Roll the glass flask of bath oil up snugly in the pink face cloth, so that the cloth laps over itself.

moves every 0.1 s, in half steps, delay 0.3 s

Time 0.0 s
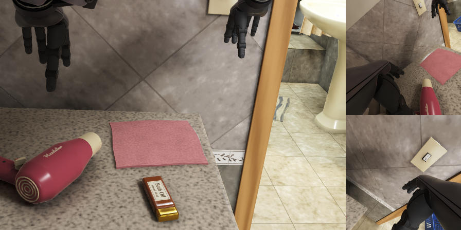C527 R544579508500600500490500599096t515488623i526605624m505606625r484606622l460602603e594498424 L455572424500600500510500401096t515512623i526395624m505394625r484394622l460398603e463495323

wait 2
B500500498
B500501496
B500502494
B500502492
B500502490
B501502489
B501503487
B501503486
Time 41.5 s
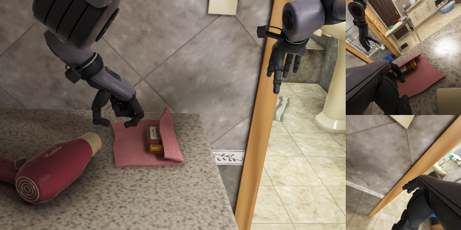C527 R574602512500600500513500599096t515488623i526605624m505606625r484606622l460602603e603520418 L477618463500600500402500480017t516476608i523431610m505457574r489460566l473462559e471535392

L570494526t500495500
L571496522i500505500
L571500519i500505500
L571504516t500499500i500505500
L570506514t500498500i500505500
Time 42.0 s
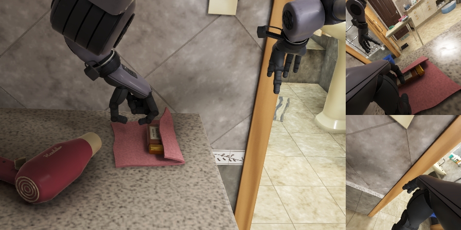C527 R574602512500600500513500599096t515488623i526605624m505606625r484606622l460602603e602520418 L490617468500600500402500480010t516472608i522436610m505457574r489460566l473462559e479538393

L562504511t500497500i500505500
L538502509t500496500i500505500
L514500503t500496500i500506500
Lt500496500i500506500
Lt500496500
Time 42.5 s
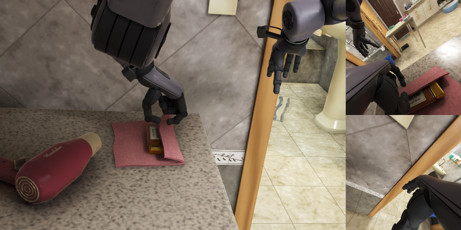C527 R574602512500600500513500599096t515488623i526605624m505606625r484606622l460602603e602520418 L506618471500600500402500480003t516468609i522444610m505457574r489460566l473462559e490542395

Lt500496500i500502499
Lt500496500
Lt500495500
Lt500495500
Lt500498498i500503498
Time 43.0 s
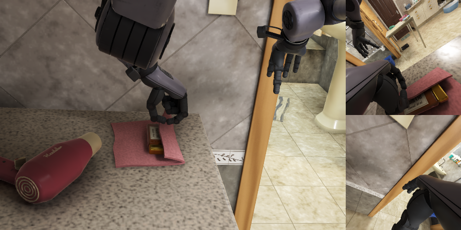C527 R574602512500600500513500599096t515488623i526605624m505606625r484606622l460602603e602520418 L506618471500600500402500480000t516463609i521450610m505457574r489460566l473462559e490542395

Lt501498498m500500498r500500498l500500498
L500504500m500500497r500500497
L500516500i500503499m500500497r500500497l500500497
L500526500t500498499m500500497r500500497
L492526497m500500497r500499498l500499498
L482518498r500499498
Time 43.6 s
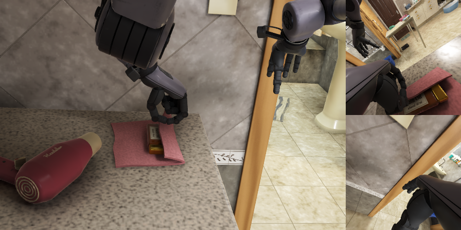C527 R574602512500600500513500599096t515488623i526605624m505606625r484606622l460602603e602520418 L505618471500600500402500480000t516460608i521450609m505457572r489460564l473462558e490542395

L472508496t502489494i499510493
L471502494t504480488i499518486m500500499l500500499
L471502492t505477484i499521481m500500497r500499498l500499498
L469502493t506478485r500499497
L468500494t507479486i499519483m500500497l500499498
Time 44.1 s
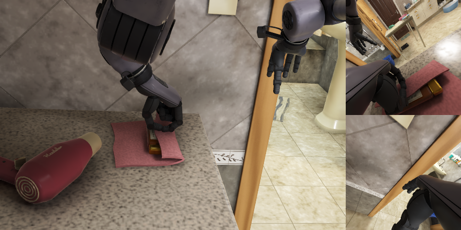C527 R574602512500600500513500599096t515488623i526605624m505606625r484606622l460602603e603520418 L502623471500600500402500480000t515460608i521451609m505457568r488459561l473462555e490541397

L468496494t507485492i499512490m500499498r500499497l500499498
L462484491i499511492m500499498l500499498
L457472491t507486492
L469478493t503508506i501490507m500500501r500501502l500501501
Lm500501505r500502505l500502504
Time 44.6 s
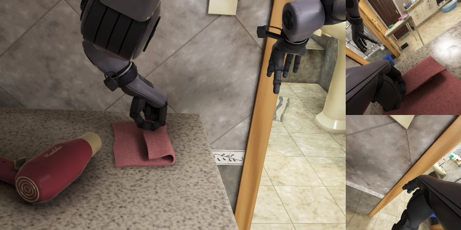C527 R574602512500600500513500599096t515488623i526605624m505606625r484606622l460602603e603520418 L493623469500600500402500480000t512449602i520461602m505456564r488457557l472460552e483539396

L503500500m500501507r500502507l501502505
Lm500501507r500501506l500501505
Lt503507502i501494502m500500505r500501504l500501504
hold
L494500497t502508503i501493503r500500501
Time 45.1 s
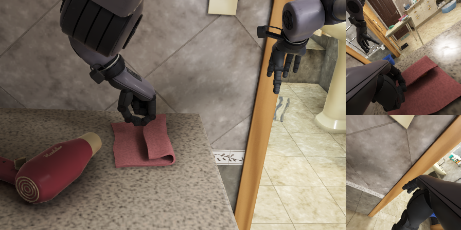C527 R574602512500600500513500599096t515488623i526605624m505606625r484606622l460602603e602520418 L489619467500600500402500480000t512451606i521456607m505457568r489459561l473462555e479538394

L475504490t500513504i501487504m500500501r500500501
L455508484t499521504i502478504r500500501
L449510479t498526504i502475503m500500501r500500501l500500501
L457508482t502517501
L476506489t503507500
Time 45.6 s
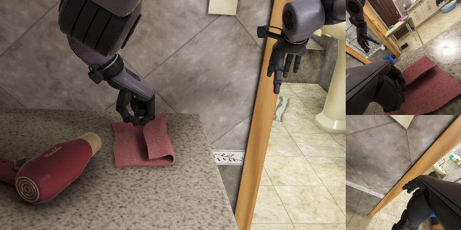C527 R574602512500600500513500599096t515488623i526605624m505606625r484606622l460602603e602520418 L487619467500600500402500480000t512452605i521454607m505457573r489460565l473463559e478538394

L493502498i500499500
Lt502500499
Lt501499500i500501500
Lt501499500
Li500501500
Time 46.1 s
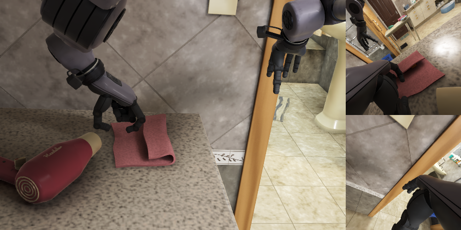C527 R574602512500600500513500599096t515488623i526605624m505606625r484606622l460602603e603520418 L478621463500600500402500480019t513477609i523430610m505457574r489460566l473463560e473536393

Lt501499500i500501500
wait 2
L503520497503500492500
L506538495504500483500
L506542495
L504530499
L501518499
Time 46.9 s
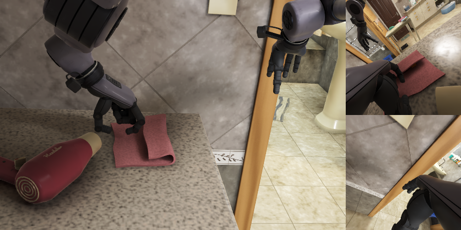C527 R574602512500600500513500599096t515488623i526605624m505606625r484606622l460602603e602520418 L479625463505600501402506480017t515476608i523431610m505457574r489460566l473463560e475535397

hold
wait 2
Lt500498500i500503500
L499502499t500497500i500504500
Li500504500
Lt500497501i500504501
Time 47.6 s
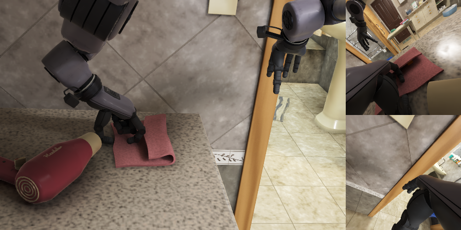C527 R574602512500600500513500599096t515488623i526605624m505606625r484606622l460602603e602520418 L480629463507600501402508480016t516475608i523431609m505457574r489460566l473463560e477535401

Li500504501
Lt500497500i500504500
Lt500497500i500499500
Lt500496499i500499500
hold
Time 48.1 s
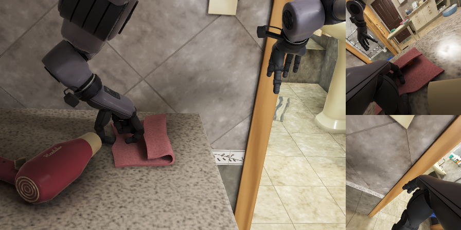C527 R574602512500600500513500599096t515488623i526605624m505606625r484606622l460602603e602520418 L480629463507600501402508480011t516472609i522436610m505457574r489460566l473463560e477535401

Lt500496500
hold
Lt500497500
hold
Lt500497499
hold
L501504499
Lt500497500
hold
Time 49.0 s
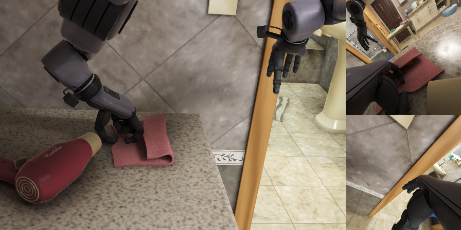C527 R574602512500600500513500599096t515488623i526605624m505606625r484606622l460602603e602520418 L479629463507600502402508480007t516468609i523435609m505457574r489460566l473463560e477535401

L500502497
Lt500497500
L500504497
hold
hold
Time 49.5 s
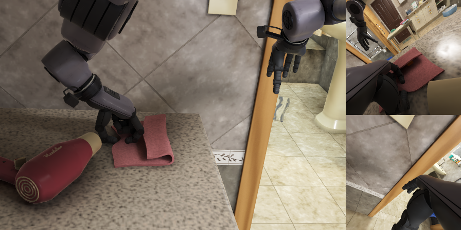C527 R574602512500600500513500599096t515488623i526605624m505606625r484606622l460602603e602520418 L479629463507600502402508480004t516465609i523435609m505457574r489460566l473463560e477535401

Lt500498500
hold
L500502497t500497500
hold
L500504497t500497499
Lt500497499
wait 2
Lt500498500
Lt500497500
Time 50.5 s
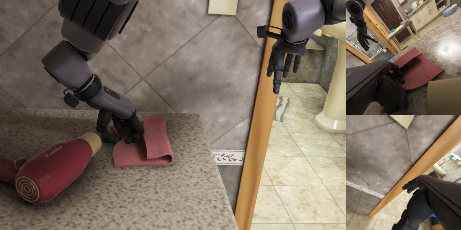C527 R574602512500600500513500599096t515488623i526605624m505606625r484606622l460602603e602520418 L479629463507600502402508480000t516459609i523435609m505457574r489460566l473463560e477535401

hold
Lt500496500
hold
Lt500495500
Lt500498498i500502500
Lt501496497i500505499m500500498r500500498l500500498
Lt501493496i499508498m500500497r500500497
L500502497m500500497r500500497l500500497
Lm500500497r500500497
Lm500500497r500500497l500500498
Lm500500497r500500497l500500498
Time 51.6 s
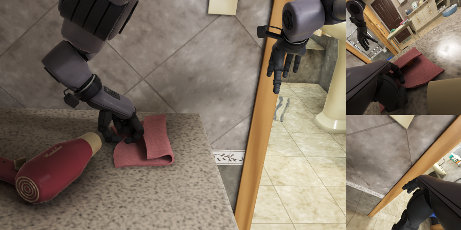C527 R574602512500600500513500599096t515488623i526605624m505606625r484606622l460602603e602520418 L480629463507600502402508480000t515455608i522437609m505457572r489460564l473463558e477535401

Lm500500497r500500497l500500498
L501498499498498507500m500500497r500499497l500500498
L504488499495498521500m500500497l500499498
L509478498493496534500m500500497r500499498l500499498
L511474501493494536500r500499498l500499498
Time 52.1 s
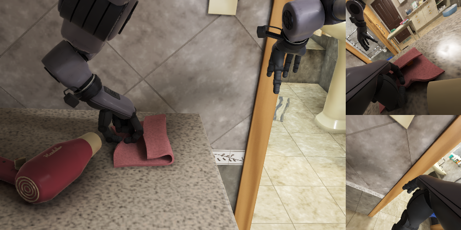C527 R574602512500600500513500599096t515488623i526605624m505606625r484606622l460602603e602520418 L480629463507600501402508480000t515454608i522438609m505456568r489460559l473463555e477535401

L517470504493492534500m500499498
L522466507495490527500r500499499l500499499
L521470505496490517500m500499499
L511484501r500499500l500499499
L500496500l500499499
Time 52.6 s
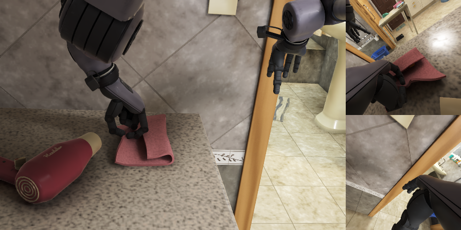C527 R574602512500600500513500599096t515488623i526605624m505606625r484606622l460602603e603520418 L481623463483598495405482476000t515454608i522438609m505456564r488458556l473461552e480540390

hold
hold
hold
L510484502499498501500
L522470504500494503500
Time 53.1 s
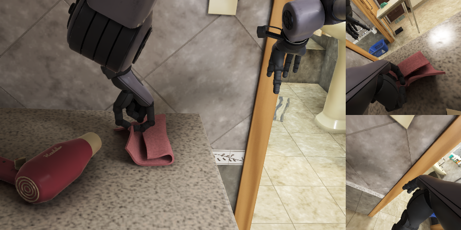C527 R574602512500600500513500599096t515488623i526605624m505606625r484606622l460602603e602520418 L483619463476597493407475472000t515454608i522438609m505455563r488457556l472460551e483541388

L535470506500492503500
L541482506498492504500i500506498
L543496509495496513500
L548506511493498520500t502494497
L549516509492500524500
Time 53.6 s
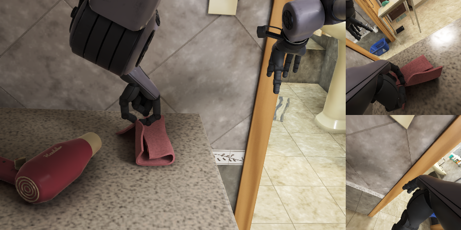C527 R574602512500600500513500599096t515488623i526605624m505606625r484606622l460602603e602520418 L487615464475596492409473469000t515454608i522438609m505455563r488457556l472460551e484542386

L543524509492500524500
L534528507494502517500
L524528505497502511500
L511520501
hold
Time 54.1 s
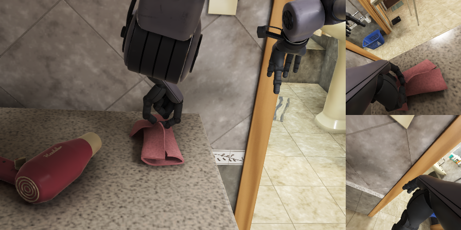C527 R574602512500600500513500599096t515488623i526605624m505606625r484606622l460602603e602520418 L499618466459590485415456469000t515454608i522439609m505455563r488457556l472460551e504546392

hold
hold
hold
hold
hold
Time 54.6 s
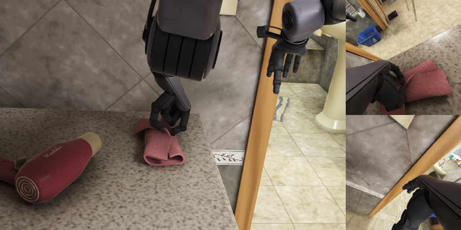C527 R574602512500600500513500599096t515488623i526605624m505606625r484606622l460602603e602520418 L501620467456588485417453470000t515454608i522439609m505455563r488457556l472460551e507546393

hold
hold
L490494498503500486500
L479488495508500471500
L466486493513502464500
L462486491513504461500
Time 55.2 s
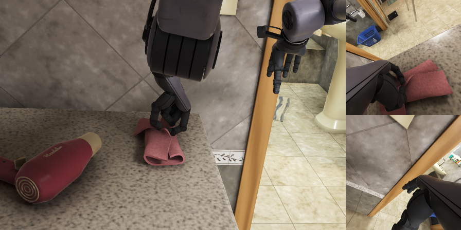C527 R574602512500600500513500599096t515488623i526605624m505606625r484606622l460602603e602520418 L501620466459590485415457470000t515454608i522439609m505455563r488457556l472460551e505546392

L458488492513506461500
L454492494512508462500
L448504491510510464500
L445514490510510466500
L447526492507508472500
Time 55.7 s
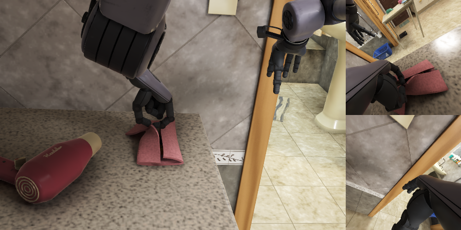C527 R574602512500600500513500599096t515488623i526605624m505606625r484606622l460602603e603521418 L492618465489599497405489471000t515454608i522439610m505455563r488457556l472460551e483541387

L449532492507506478500
L459538494505506485500
L468540494502506490500
L485524498
L493510498
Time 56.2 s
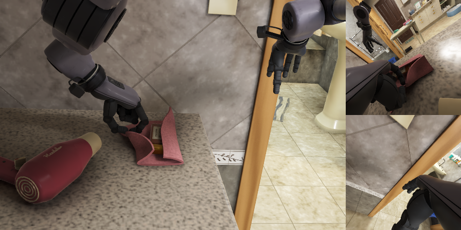C527 R574602512500600500513500599096t515488623i526605624m505606625r484606622l460602603e602521418 L481623463511599503403511477000t515453608i522438610m505455563r488457556l472460551e473536393

hold
hold
hold
Lt501495497
Lt501503499i500502498m500501503r500501503l500501503
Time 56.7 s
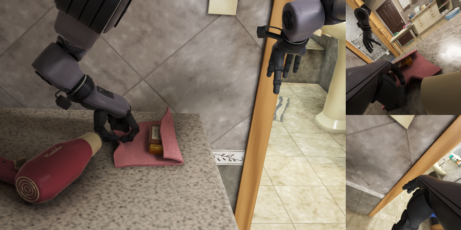C527 R574602512500600500513500599096t515488623i526605624m505606625r484606622l460602603e602520418 L478628462514599503403514479000t515453608i522438610m505455563r488457556l472460551e475533403

Lt500515501i500496500m500501506r500503507l500501505
Lt501521501i501493500m500502509r500502506l501502507
Lt501519501i501493501m500501508r500501506l501502506
Lt500510500m500500506r500500505
hold
Lm500499501
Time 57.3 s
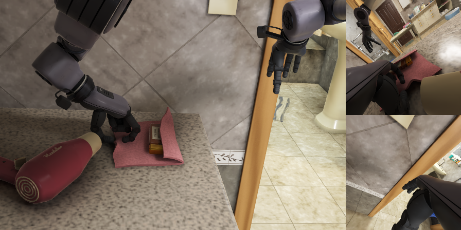C527 R574602512500600500513500599096t515488623i526605624m505606625r484606622l460602603e602520418 L478628462514599503403514479013t516473609i523432610m505457572r489459563l473462558e475533403

hold
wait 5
L501494501500502503500
L500476503498502510500
L501460504496500517500
L501454504496498517500
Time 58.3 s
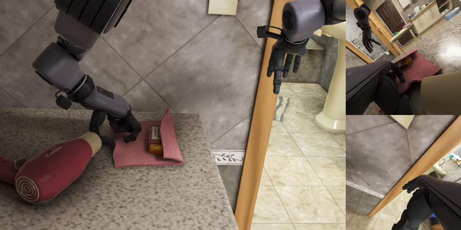C527 R574602512500600500513500599096t515488623i526605624m505606625r484606622l460602603e602520418 L478627462513599503403513480017t515476609i523431610m505456574r489460566l473463559e475533403

L501460504498500515500
L500476503498500510500
hold
hold
hold
